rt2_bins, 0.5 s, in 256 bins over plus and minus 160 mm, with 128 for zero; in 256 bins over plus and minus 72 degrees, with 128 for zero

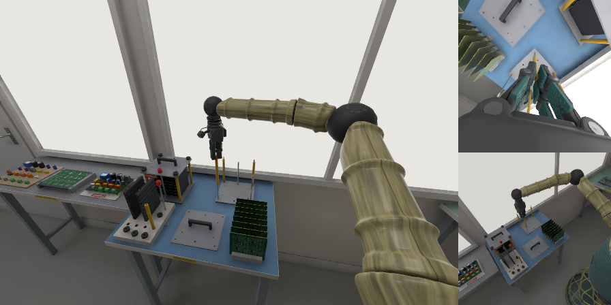R 846 -152 1149, -1 0 -100, 100 9 -1, 7. Base. Camera 138 -25 1554, 85 -23 -48, -26 -97 0

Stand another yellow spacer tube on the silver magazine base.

0 127 128 58 128 128 128 254 128 128 128
